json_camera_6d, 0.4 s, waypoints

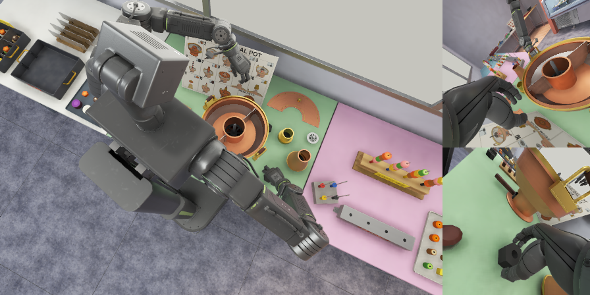R 220 137 1210, 3 15 99, -52 -84 15, 52, tips 13 7 105, 20 72 106, 5 71 105, -8 34 56, -18 33 50. L 74 -285 1077, 7 32 95, -71 -65 27, 26, tips 13 -20 104, 20 -59 105, 6 -59 105, -8 -34 55, -18 -33 50. Base. Camera 1228, 0 -26 -96
{"right": {"position": [0.220, 0.137, 1.210], "rotation": [-0.852, 0.521, -0.050, -0.522, -0.840, 0.145], "gripper": 0.052, "thumb": [0.013, 0.007, 0.105], "index": [0.020, 0.072, 0.106], "middle": [0.005, 0.071, 0.105], "ring": [-0.008, 0.034, 0.056], "little": [-0.018, 0.033, 0.050]}, "left": {"position": [0.074, -0.285, 1.077], "rotation": [-0.700, 0.691, -0.181, -0.711, -0.649, 0.270], "gripper": 0.026, "thumb": [0.013, -0.020, 0.104], "index": [0.020, -0.059, 0.105], "middle": [0.006, -0.059, 0.105], "ring": [-0.008, -0.034, 0.055], "little": [-0.018, -0.033, 0.050]}, "base": [0.000, 0.000, 0.000]}

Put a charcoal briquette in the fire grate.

{"right": {"position": [0.220, 0.137, 1.210], "rotation": [-0.852, 0.521, -0.050, -0.522, -0.840, 0.145], "gripper": 0.040, "thumb": [0.013, 0.013, 0.105], "index": [0.020, 0.067, 0.106], "middle": [0.005, 0.063, 0.105], "ring": [-0.008, 0.034, 0.055], "little": [-0.017, 0.033, 0.050]}, "left": {"position": [0.074, -0.285, 1.077], "rotation": [-0.700, 0.691, -0.181, -0.711, -0.649, 0.270], "gripper": 0.026, "thumb": [0.013, -0.020, 0.104], "index": [0.020, -0.059, 0.105], "middle": [0.006, -0.059, 0.105], "ring": [-0.008, -0.034, 0.055], "little": [-0.018, -0.033, 0.049]}, "base": [0.000, 0.000, 0.000]}
